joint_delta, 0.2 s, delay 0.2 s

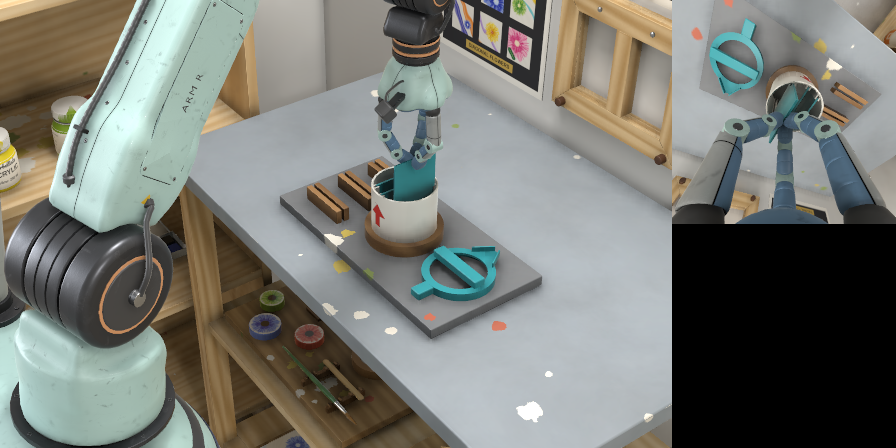R joints -20 26 95 -4 52 -69, 476 177 978, 0 0 -100, -2 100 0, 0, tips 0 -9 146, 6 4 146, -5 4 145. Torso joints 277. Base. Camera -234 -822 1762, 41 70 -59, 85 -52 -2

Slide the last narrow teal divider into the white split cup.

R503544519497436503500t500499500i501500500m499500500
